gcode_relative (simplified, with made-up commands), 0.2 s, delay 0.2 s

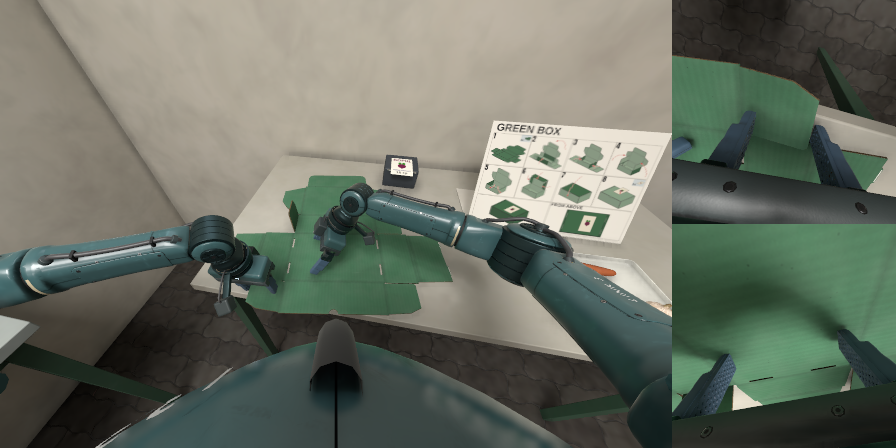R 488 53 18, 0 47 -88, -100 1 0, 106. L 378 179 28, 15 -9 -98, 15 99 -6, 57. Base. Head 0 45. Camera 108 0 503, 71 0 -70, 0 -100 0

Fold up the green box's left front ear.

T1 G91 G1 X0.0 Y0.0 Z0.0 A0.0 B0.0 C0.0 S106.0
T2 G91 G1 X1.9 Y-6.0 Z12.0 A-0.3 B-2.8 C5.3 S55.6
